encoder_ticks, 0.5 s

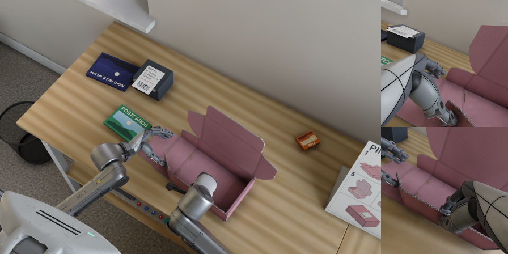R joints 29 30 -66 120 8 -85 87, 495 -28 50, -8 22 -97, 99 -6 -10, 0, tips 17 42 134, 24 54 135, 9 55 134, -11 54 131. L joints -3 13 -20 112 11 -41 67, 580 136 54, 34 -75 -57, -91 -42 0, 96, tips 9 5 134, 25 -106 135, 6 -107 135, -12 -107 131. Torso joints 755. Base. Camera 57 -236 1323, 44 24 -87, 52 -86 3
2374,2390,1302,3417,2140,1077,3043,0,17,42,134,24,54,135,9,55,134,-11,54,131,2013,2193,1821,3319,2176,1576,2816,96,9,5,134,25,-106,135,6,-107,135,-12,-107,131,755,0,0,2048

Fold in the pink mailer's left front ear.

2370,2387,1296,3405,2136,1084,3044,1,23,82,110,20,32,123,5,45,128,-11,49,129,2070,2194,1729,3269,2091,1589,2919,94,9,3,134,25,-106,135,6,-107,135,-12,-107,131,754,0,0,2048
